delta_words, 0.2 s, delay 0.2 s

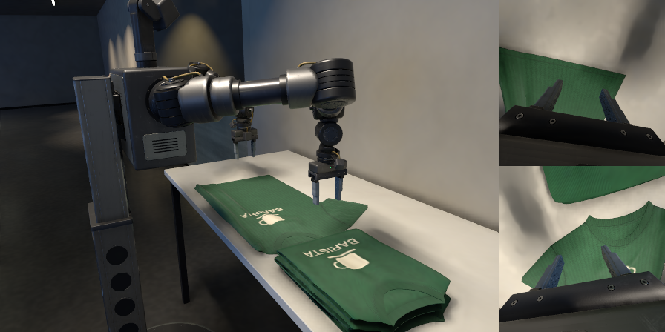R 225 432 1106, 0 100 0, -91 0 -41, 71. L -36 432 1675, 0 100 -1, 91 0 42, 70. Base. Camera 555, -1 28 96, 100 4 0

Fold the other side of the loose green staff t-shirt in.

R right 12 down 44 away 6 tipaway 0 L right 14 down 45 away 6 tipaway 0 B500500500
